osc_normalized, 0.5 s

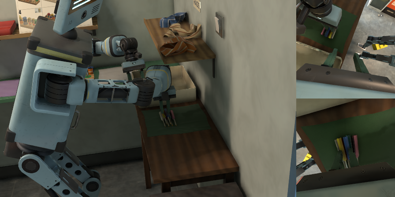R 494 109 38, 1 0 -100, 100 1 1, 20. L 377 210 152, 9 -48 -87, -99 -17 -1, 51. Base. Camera 254 -1623 994, 8 89 -45, 99 -13 -8

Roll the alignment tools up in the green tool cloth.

[-0.007, -0.006, 0.037, 0.000, 0.000, 0.000, 0.63, 0.005, -0.001, -0.012, 0.014, 0.000, 0.056, 0.07, 0.000, 0.000, 0.000]
